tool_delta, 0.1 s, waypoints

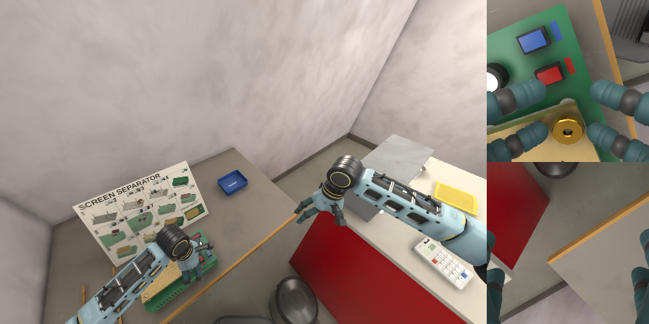R 257 521 283, 0 100 0, -100 0 0, 112, tips 19 -66 131, 19 66 131, -19 66 131, -19 -66 131. L -173 680 181, 9 100 1, 25 -1 -97, 29, tips 19 22 109, 19 -22 109, -19 -23 109, -19 23 109. Base. Head 0 43. Camera 776, 0 68 73, 100 0 0

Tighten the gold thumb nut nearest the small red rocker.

R500499500500500500500t500500500i500500500m500500500r500500500 L491483499512500384499t500500500i500500500m500500500r500500500 B500501500 E499499
